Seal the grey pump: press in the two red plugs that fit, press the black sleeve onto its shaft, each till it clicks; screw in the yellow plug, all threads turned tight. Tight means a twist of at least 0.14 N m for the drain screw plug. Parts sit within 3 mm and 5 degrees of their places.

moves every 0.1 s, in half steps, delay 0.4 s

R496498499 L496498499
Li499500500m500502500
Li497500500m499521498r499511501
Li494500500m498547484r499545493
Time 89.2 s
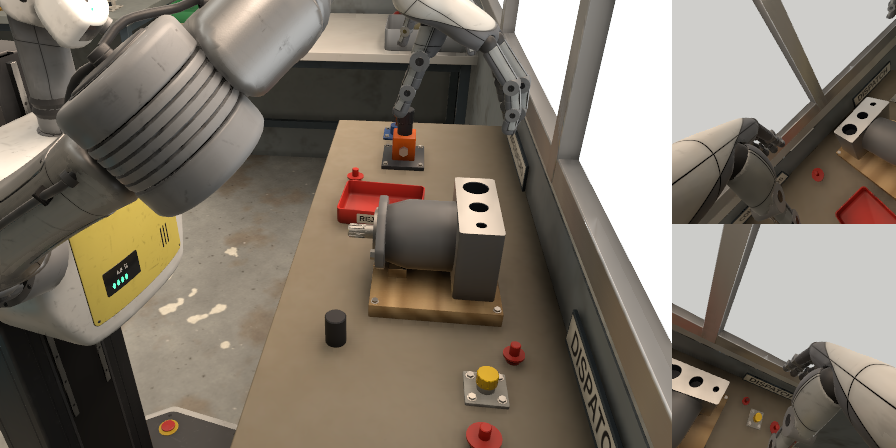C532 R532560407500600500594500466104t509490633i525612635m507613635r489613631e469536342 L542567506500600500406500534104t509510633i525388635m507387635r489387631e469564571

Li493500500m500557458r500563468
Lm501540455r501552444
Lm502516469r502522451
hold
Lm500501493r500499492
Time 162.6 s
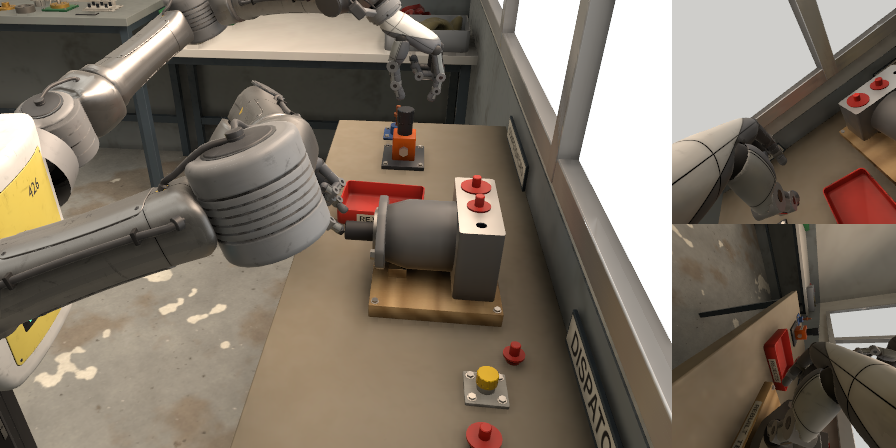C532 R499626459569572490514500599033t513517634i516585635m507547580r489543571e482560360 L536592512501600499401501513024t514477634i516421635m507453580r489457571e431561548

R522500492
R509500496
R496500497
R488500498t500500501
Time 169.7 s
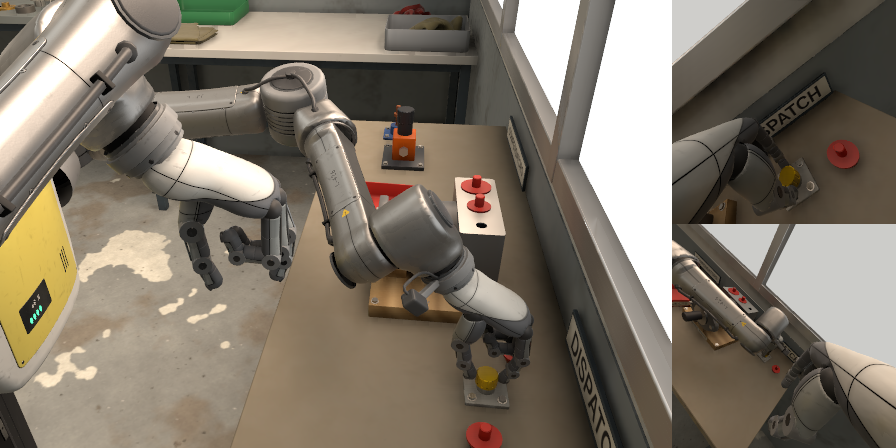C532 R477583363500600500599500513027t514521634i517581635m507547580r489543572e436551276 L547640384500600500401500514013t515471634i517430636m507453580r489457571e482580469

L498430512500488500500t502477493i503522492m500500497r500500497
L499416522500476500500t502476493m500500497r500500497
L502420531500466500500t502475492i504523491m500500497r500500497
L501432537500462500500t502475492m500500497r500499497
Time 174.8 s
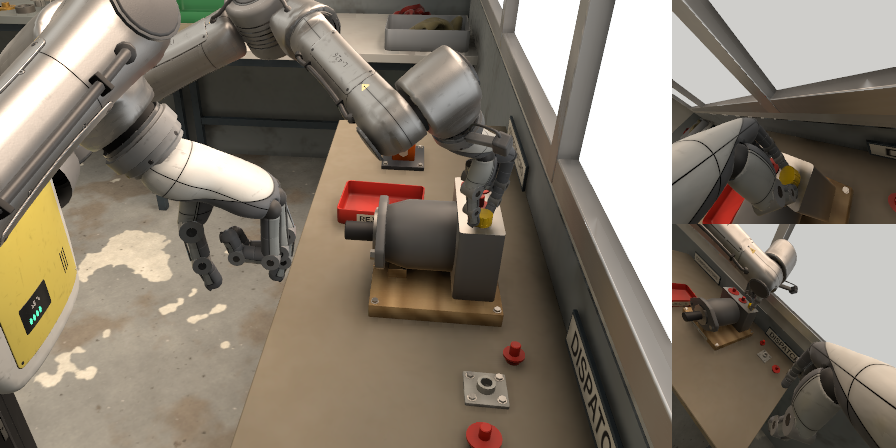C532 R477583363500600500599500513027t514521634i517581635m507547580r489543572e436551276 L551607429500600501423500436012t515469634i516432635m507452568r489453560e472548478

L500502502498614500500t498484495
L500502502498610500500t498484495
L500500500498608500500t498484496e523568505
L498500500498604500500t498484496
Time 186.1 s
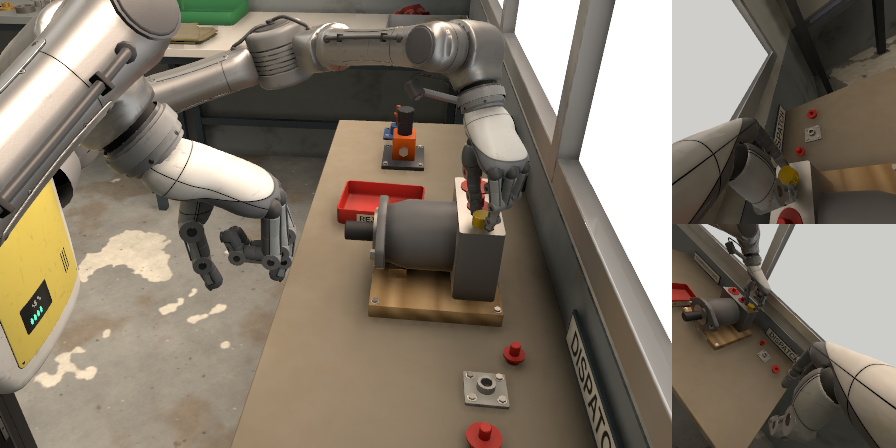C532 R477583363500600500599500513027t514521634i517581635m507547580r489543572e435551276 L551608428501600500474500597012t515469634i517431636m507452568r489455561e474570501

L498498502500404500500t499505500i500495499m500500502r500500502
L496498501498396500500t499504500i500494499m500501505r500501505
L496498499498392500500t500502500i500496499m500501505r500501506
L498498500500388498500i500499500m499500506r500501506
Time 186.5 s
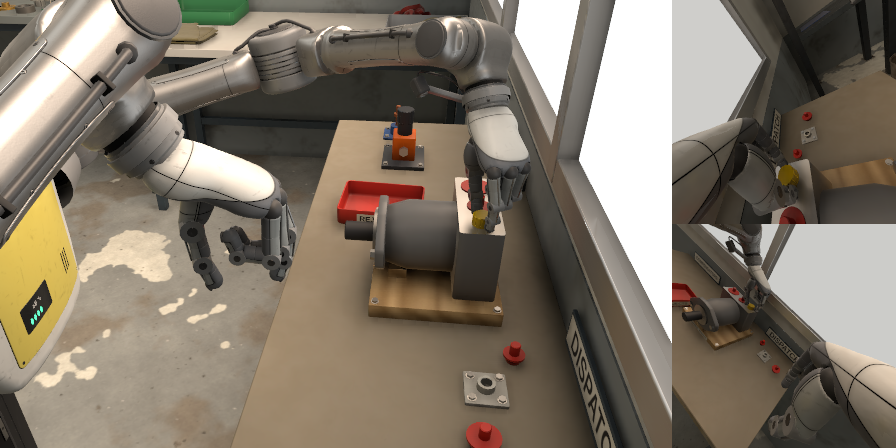C532 R477583363500600500599500513027t514521634i517581635m507547580r489543572e436551276 L551608429500600500470500595014t515471634i516428636m507452570r489456562e474570501

L500500500500384498500i500501500m499500505r500500504e507460446
L498500500500382498500m500500502r500500503
L498498500500382498500m500500502
L500496500502384498500e526482387
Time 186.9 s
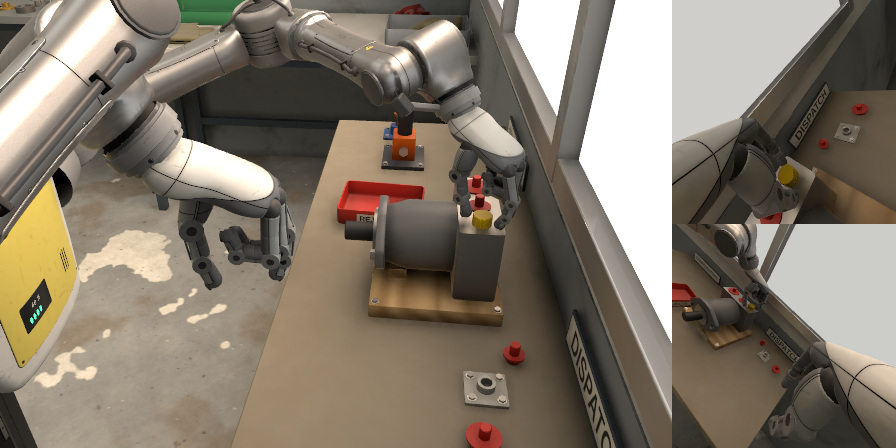C532 R477583363500600500599500513027t514521634i517581635m507547580r489543572e436551276 L551607429499600500415499552021t514475634i516423635m507453575r489457566e468560507

L500496502502386500500t500497500i500503500
L498496502502394500500t501496500i500504500
L496500501504412501500t501496500i500504500
L496498501504436501500t501496500i500504500e510514414
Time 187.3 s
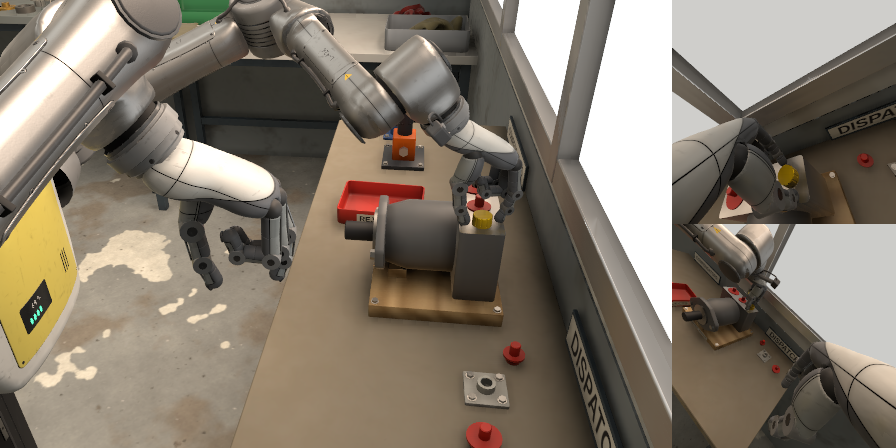C532 R477583363500600500599500513027t514521634i517581635m507547580r489543572e436551276 L551608429500600499404499472020t514475634i516423635m507454579r489457571e471553494

L496498501502462500500t500501500i500504500
L495498503502482500500i500504500
Li500505500
Lt500501500i500505500
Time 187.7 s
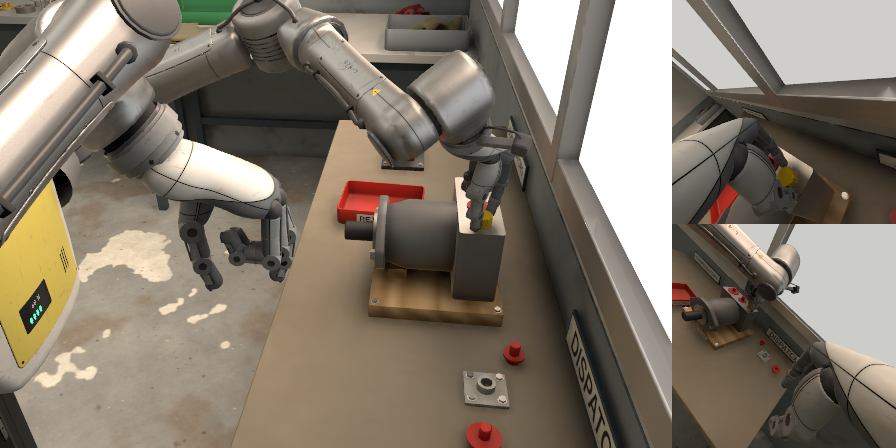C532 R477583363500600500599500513027t514521634i517581635m507547580r489543572e436551276 L551608429500600499447499415016t515472634i516426635m507454580r489457571e475553473

Lt500498500i500501500
Lt501492499i501507498m500499499r500500499
L496498499500504500500t501485497i502513496m500500497r500500497
L498498502500516500500t501483495i502517494m500500496
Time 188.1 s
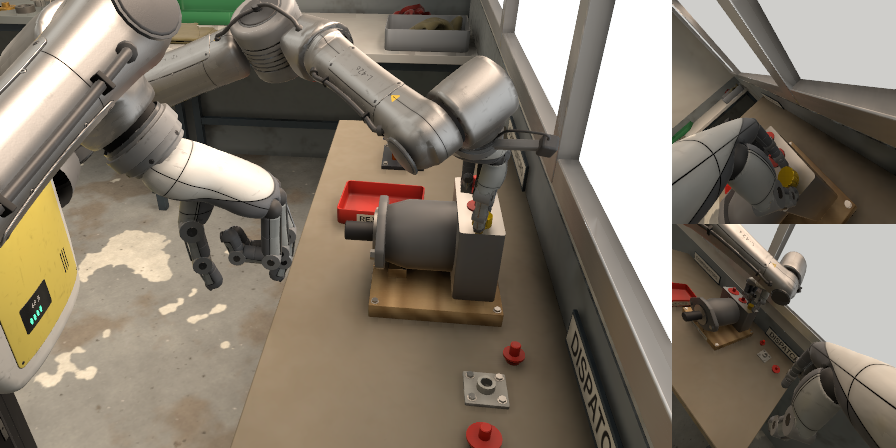C532 R477583363500600500599500513027t514521634i517581635m507547580r489543572e436551276 L551607429500600500463500407015t515473634i517430636m507454580r489457571e475553467

L498498502498534500500t501485496r500500497
L498498502498560500500t501484496i503519494m500500497r500500497
L498498502500584500500t501483495i503518494m500500497r500500497e488492587
L498498502500602500500t501483495m500500497r500500497
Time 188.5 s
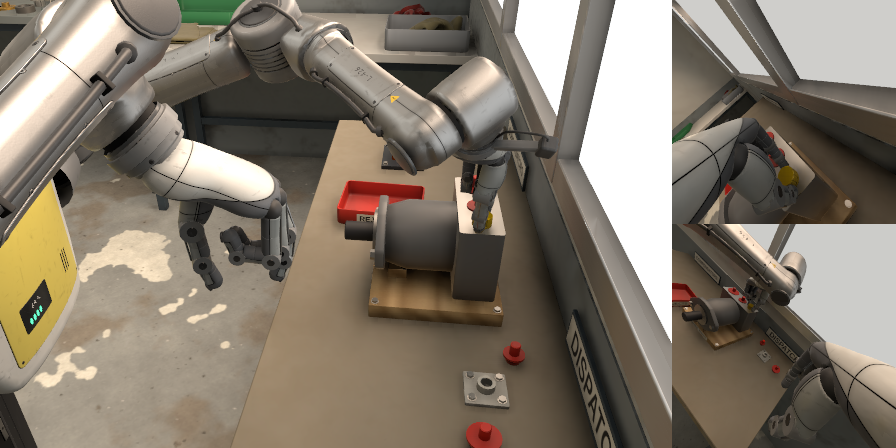C532 R477583363500600500599500513027t514521634i517581635m507547580r489543572e436551276 L551608429500600501461500408012t515470634i517431636m507453578r489457569e475553467

L498498502498612500500t501483495m500500497r500499497e482508607
L498498502498616500500t501483496m500500497r500499497
L496498501498616500500t501483496m500500497
L495498503498616502500t501484496m500500497r500499498e487536575
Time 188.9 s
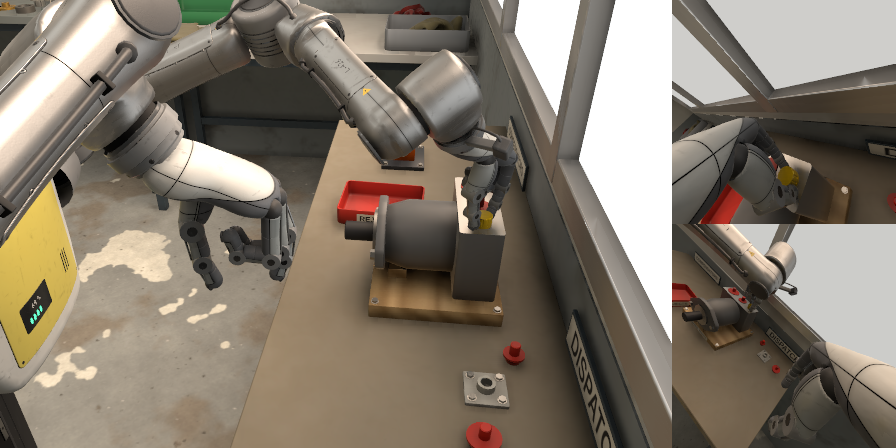C532 R477583363500600500599500513027t514521634i517581635m507547580r489543572e436551276 L551608429500600501423501436012t515470634i516432635m507453574r489457565e474552479

L497498504498616502500t501484495m500499498
L497498504496612501500t500484495m500499498r500499499
L498498502496608499500t500484495m500499499r500498499e522568504
L497498504498604500500t500485496
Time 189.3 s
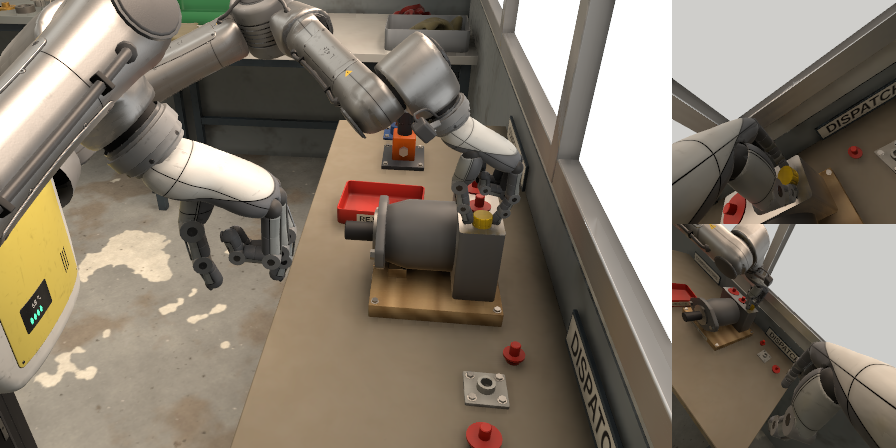C532 R477583363500600500599500513027t514521634i517581635m507547580r489543572e435551276 L551608428500600502401500513011t515470634i516431635m507453570r489456562e470555500

L497498504498600502500t500487496i502516495
L498498502498580502500t500494499i501507499r500501500
L497498504498556502500t500501500i500499500
L497498504500518502500
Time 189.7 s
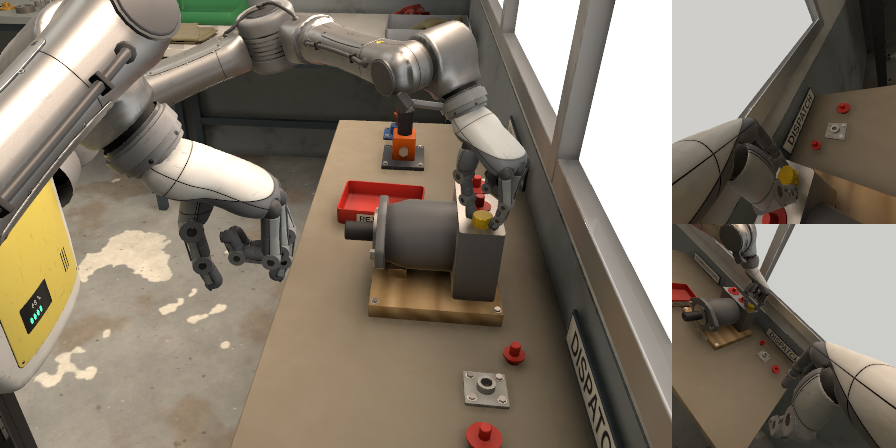C532 R477583363500600500599500513027t514521634i517581635m507547580r489543572e435551276 L551608428501600501440500580012t515470634i516431635m507452568r489454560e470564507

L497498504502484502500
L497498504502446502500t500501500i500500499
L497498504500420502500t500502500i500498500
L495498503500402500500t499504500i500495500m500500502r500501503e468454544
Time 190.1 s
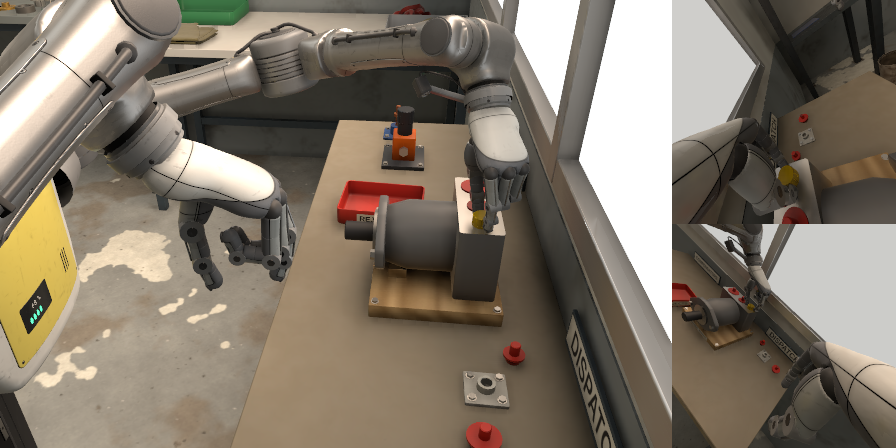C532 R477583363500600500599500513027t514521634i517581635m507547580r489543572e436551276 L551608428501600499486501599014t515471634i516429636m507452568r489454560e476572499

L496498501500392498500i500495500m500501506r500501506
L496498499498388498500i500497500m500500506r500501507
L498498498498386498500m500500507r500501506
L498500498498384500500i500501500m500500502r500501505e512464443
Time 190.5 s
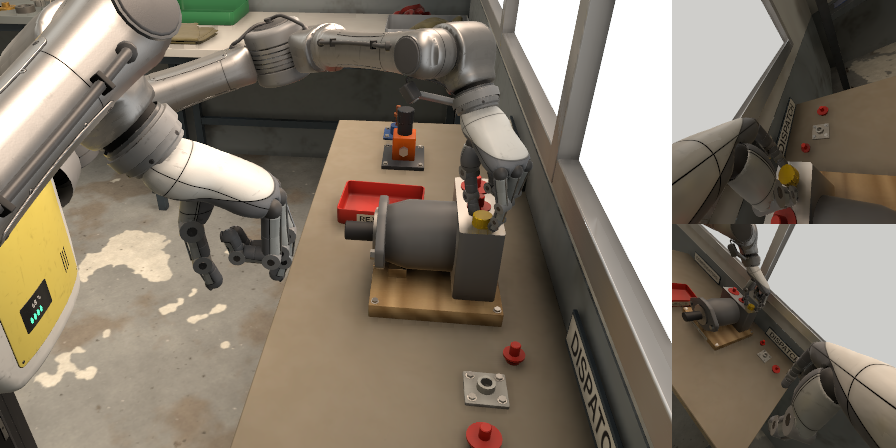C532 R477583363500600500599500513027t514521634i517581635m507547580r489543572e435551276 L551608429499600501446499584016t515472634i516427635m507452568r489454560e473569505

L500498500500382498500i500501500m500500502
L500498502502380498500m500500502
L498498502502382498500i500501500m500501505r500500501e526484385
L498498500502388500500t501496500i500505500
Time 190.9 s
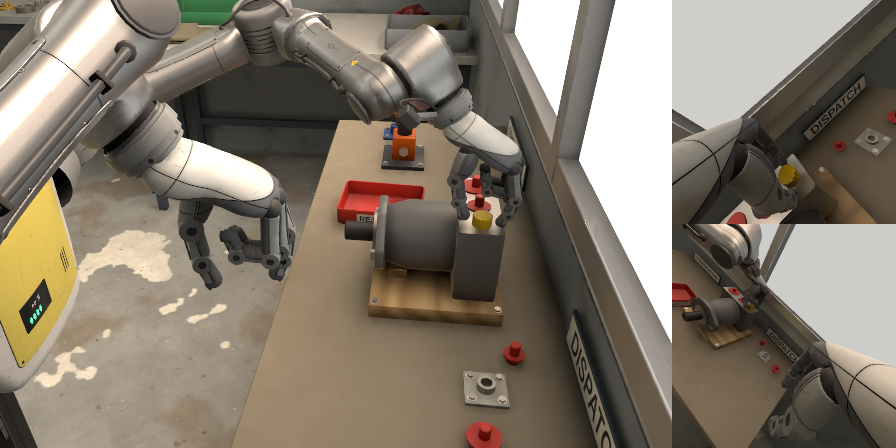C532 R477583363500600500599500513027t514521634i517581635m507547580r489543572e436551276 L551608429499600500402499521021t514475634i516423636m507452576r489456569e469559506

L498498502502396500500i500505500
L496498501504416501500t501496500i500506500
L496498501504440501500t500501500i500506500e505504417
L495498503502478500500i500506500e497486454
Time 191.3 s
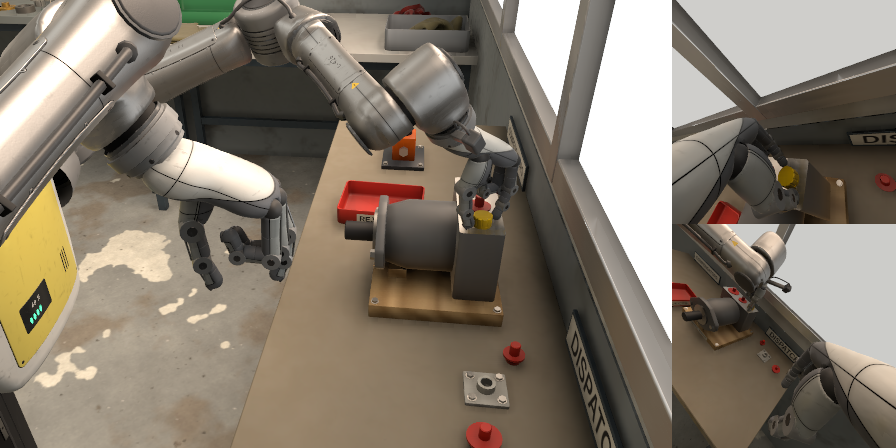C532 R477583363500600500599500513027t514521634i517581635m507547580r489543572e436551276 L551608429500600499419499442020t514475634i516424636m507453579r489457571e473554488

L496498501500512500500t500498500i500503499
L495498503500548500500t501491498i502509497m500500498r500500498e491484545
L498498502500578500500t501485497i502515495m500500496r500500497
L498498502500600500500t501484495i503517494r500500497
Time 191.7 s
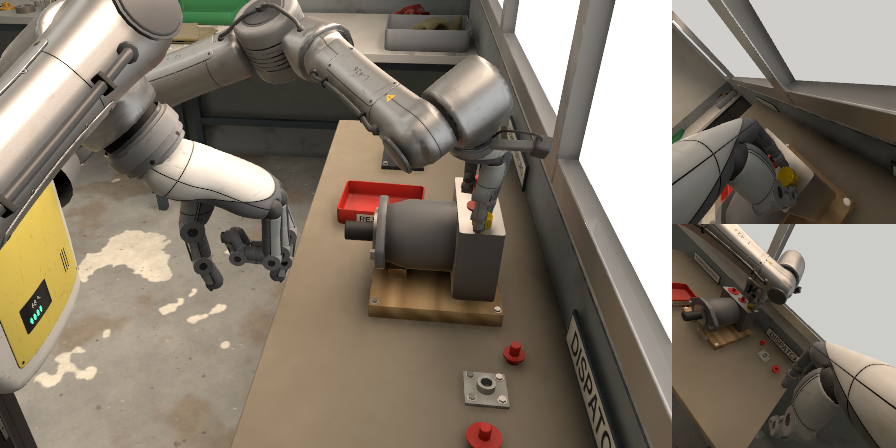C532 R477583363500600500599500513027t514521634i517581635m507547580r489543572e436551276 L551608429500600500459500409014t515473634i516431636m507453581r489457571e476555470

L496498501500610500500t501483496m500500496r500500497
L496498501498616500500t501484496i503517495m500500497r500500497
L496498501498618500500t501484496m500500497r500500497
L495498503498618500500t501484496m500500497r500500497
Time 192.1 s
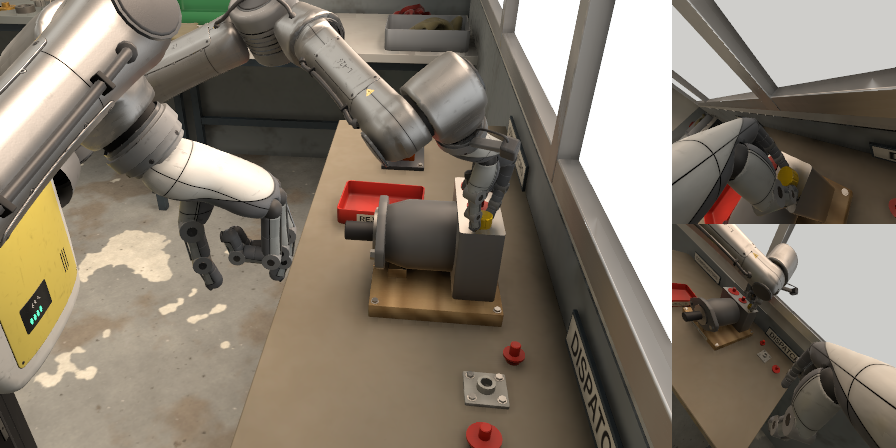C532 R477583363500600500599500513027t514521634i517581635m507547580r489543572e436551276 L551608429500600500427500432012t515470634i516432635m507453578r489457569e473550477

L497498504498616502500t501485496m500500497r500499497
L497498504498612502500t501486496m500500497r500499497e501540533
L499498504496610501500t501486496m500500497
L500498502498606500500t501486496m500499497r500499498
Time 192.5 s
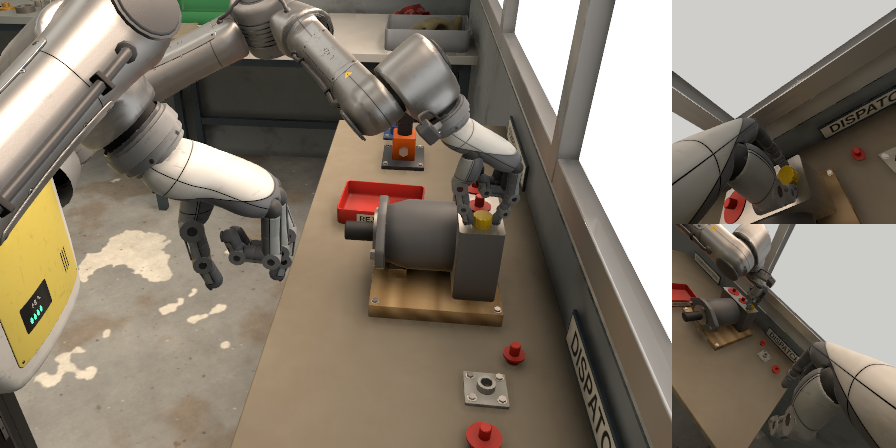C532 R477583363500600500599500513027t514521634i517581635m507547580r489543572e435551276 L551608428500600501400500507011t515469634i517431636m507453574r489456565e470554499

L497498504498602500500t501485496
L497498504498586502500t500492498i501509497m499500500
L497498504498564502500t500499500i499500500m500501502r500501501
Lt500501500i500499500
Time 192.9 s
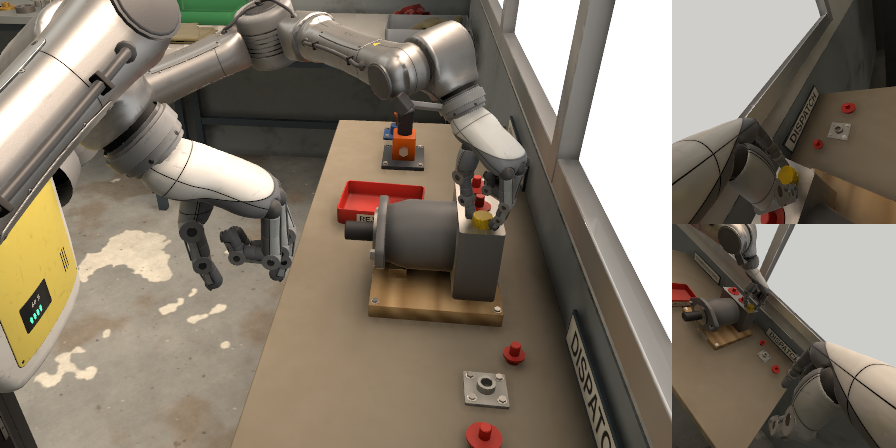C532 R477583363500600500599500513027t514521634i517581635m507547580r489543572e435551276 L551608428500600501435499576011t515469634i517431636m507453570r489455562e469562507

L497498504500494502500
L499498504502458502500t500501500i501500500
L499498504502428500500i500499500
L498498502500408500500t499504500i499495500r500500501
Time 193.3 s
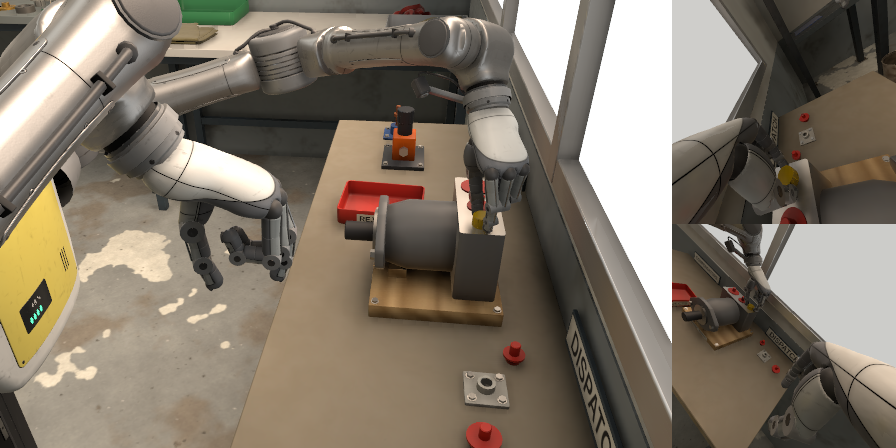C532 R477583363500600500599500513027t514521634i517581635m507547580r489543572e436551276 L551608428501600500484501599013t515470634i516430636m507453570r489455561e475571499

L496500501498398500500i499494499m500500505r500501505e472446529
L496500501498392500500i500494499m499500507r500501506
L498500500500388498500i500496499m499500507r500501506
L498498498500384498500i500499500m500500504r500500504
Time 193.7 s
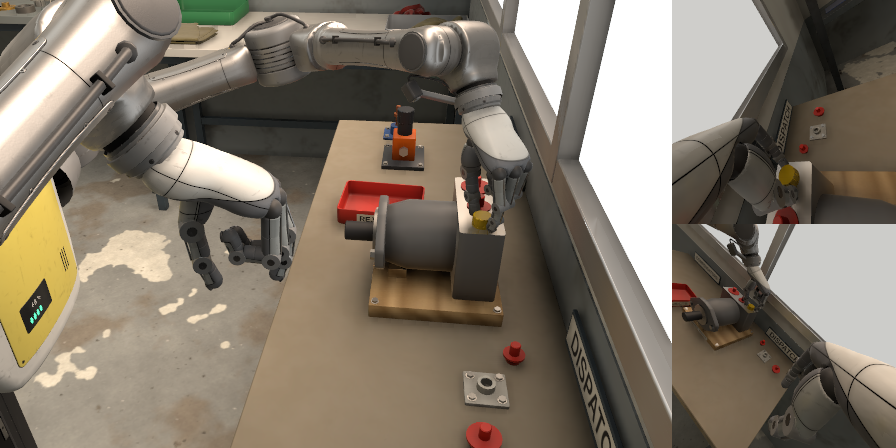C532 R477583363500600500599500513027t514521634i517581635m507547580r489543572e435551276 L551608429500600501451499587015t515471634i517428636m507453571r489456562e473569504

L498498500500382498500i500502500m500500503r500500503
L500498502500382498500e521472408
L500498502502384498500
L498498500504386501500t500498500
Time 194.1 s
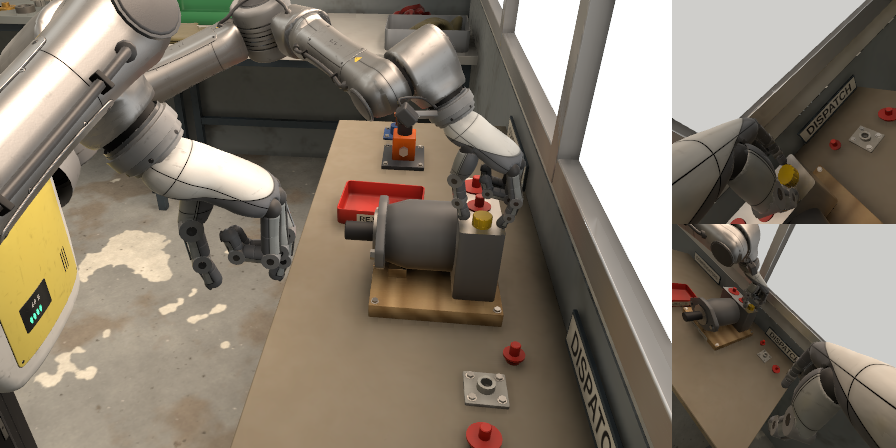C532 R477583363500600500599500513027t514521634i517581635m507547580r489543572e436551276 L551608429499600500404499528021t514475634i516421635m507453578r490457569e468558506

L498498500504392501500t501496500i500503500e519502377
L496498501502406500500t501496500
L496498501502432500500t501496500i500503500
L495498503502458500500t500501500i500503500
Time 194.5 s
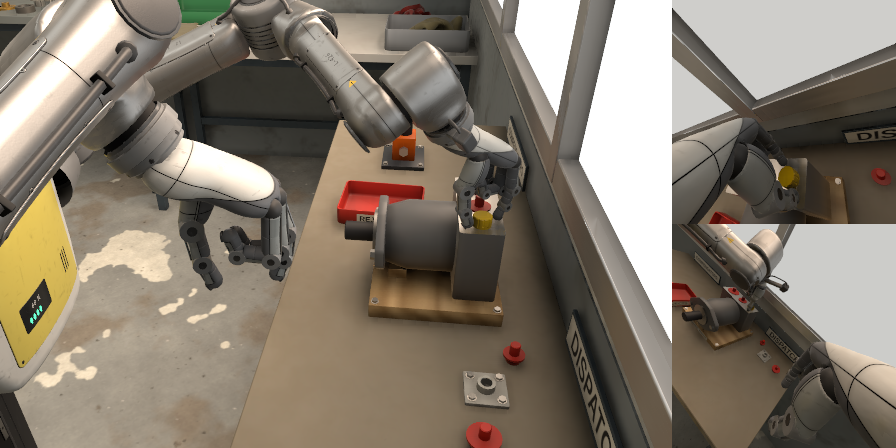C532 R477583363500600500599500513027t514521634i517581635m507547580r489543572e436551276 L551608429500600499414499448020t514475634i517423635m507454580r489457571e472552490

L495498503502480500500i500503500
Li500503500
Lt500501500i500503500
Li499503500
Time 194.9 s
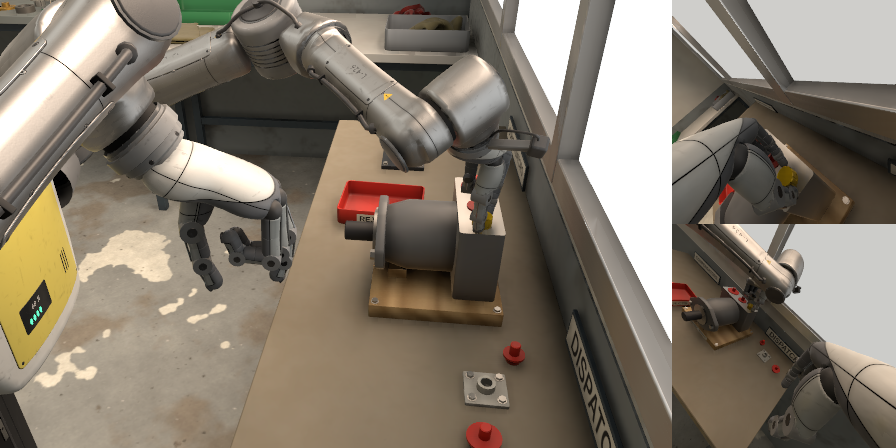C532 R477583363500600500599500513027t514521634i517581635m507547580r489543572e436551276 L551608429500600499458499409015t515471634i517426635m507454580r489457571e475553470

Li500503500
Lt500499500i499499500
Lt500495499i500504499m500499500
Lt501489498i501509498m500500497r500499497
Lt501484496i502515495r500500497
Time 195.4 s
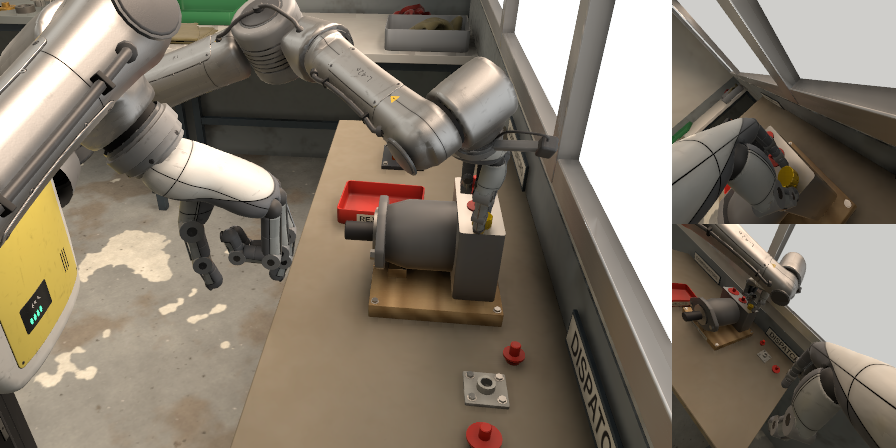C532 R477583363500600500599500513027t514521634i517581635m507547580r489543572e436551276 L551608429500600500463500407016t515474634i516430635m507454580r489457571e476554467

L498498502500506500500t501484496i502516495m500500496r500500497
L498498502500520500500t501484496m500500497r500500497
L498498502500540500500t501484496i503516495m500500497r500500497
L498498502500568500500t501484496m500500497r500500497e492490570
L497498504498590500500t501485496m500500497r500499497
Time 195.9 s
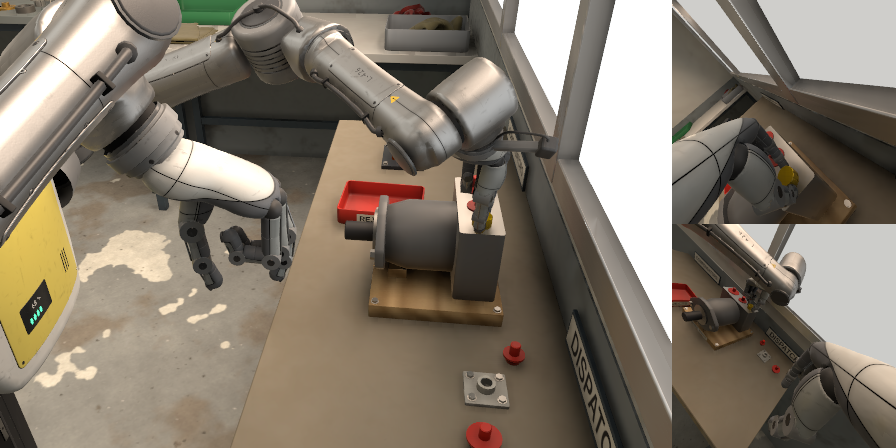C532 R477583363500600500599500513027t514521634i517581635m507547580r489543572e436551276 L551608429500600500462500407011t515470634i516431635m507453577r489457568e476554467

L497498504498606500500t501484496m500500497r500499497e482500609
L498498502498614500500t501485496m500500497r500499497
L498498502498616500500t501484496m500500497
L498498502498616500500t501485496m500499498r500499498e482530588
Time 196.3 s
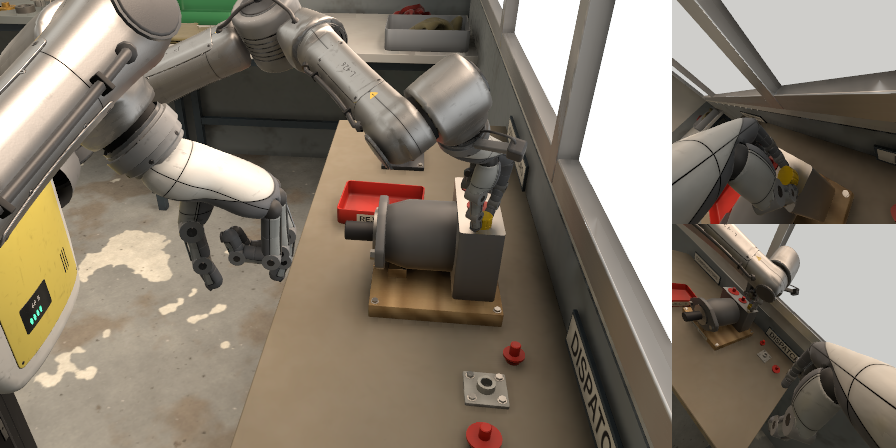C532 R477583363500600500599500513027t514521634i517581635m507547580r489543572e436551276 L551608429500600501432501427011t515470634i517431635m507453573r489456565e474552476

L498498502498616500500t501485496m500499498r499498499
L498498502498616502500t501485496m500499499
L497498504498612502500t501485496m500499499
L498498502498606500500t501485496e524566495
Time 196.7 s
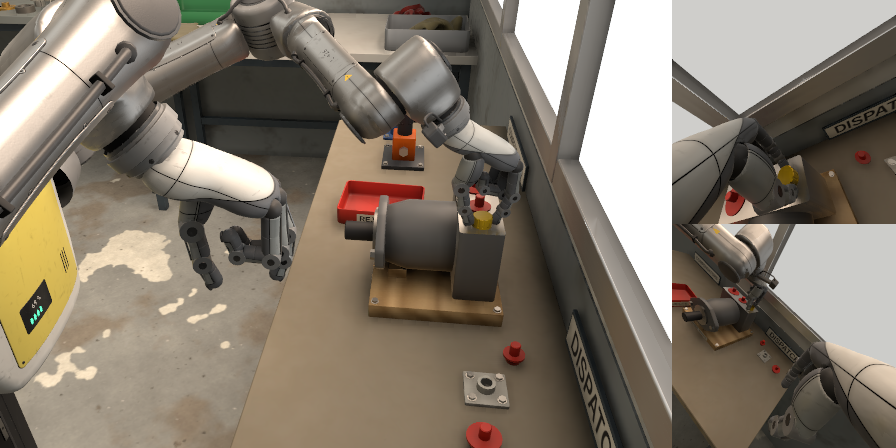C532 R477583363500600500599500513027t514521634i517581635m507547580r489543572e436551276 L551608428500600501400500499011t515469634i517431635m507453569r489455561e470554497

L497498504498602500500t501485496i502516495
L497498504498594502500t501489497i501511497
L498498502497574504500t500497499i500503499
L498498502497546504500t500501500i501500500
